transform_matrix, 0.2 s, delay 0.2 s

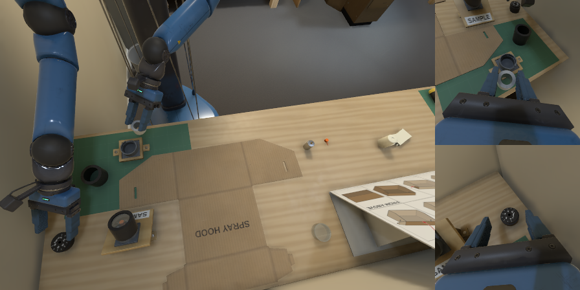R 622 -387 65, 68 -39 -61, -50 -87 0, 74. L 381 -136 80, 55 -55 -63, -71 -71 0, 38. Base. Camera 732 -11 649, -34 16 -93, 31 95 5
right matrix: 0.534 -0.497 0.684 0.622 -0.305 -0.868 -0.393 -0.387 0.789 0.001 -0.615 0.065; gripper: 0.074
left matrix: 0.443 -0.707 0.552 0.381 -0.442 -0.708 -0.551 -0.136 0.780 0.000 -0.626 0.080; gripper: 0.038
base: 0.000 0.000 0.000

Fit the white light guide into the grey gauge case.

left matrix: 0.444 -0.706 0.551 0.395 -0.445 -0.708 -0.548 -0.150 0.778 -0.002 -0.629 0.079; gripper: 0.000
